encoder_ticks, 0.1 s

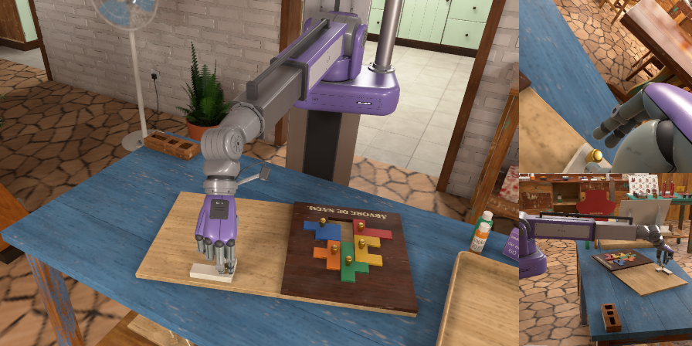R joints 18 85 193 19 -52 -33, 796 -177 58, 0 0 -100, 99 13 0, 24, tips 15 28 122, 24 66 123, 6 67 123, -9 31 78, -18 32 70. Torso joints 624. Camera 1398 -34 661, -83 -11 -54, -15 99 3
2253,3010,193,2267,1455,1671,24,15,28,122,24,66,123,6,67,123,-9,31,78,-18,32,70,624

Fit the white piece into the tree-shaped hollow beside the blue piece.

2252,2998,195,2270,1466,1666,16,15,32,122,24,60,122,6,61,123,-9,31,77,-18,33,71,624
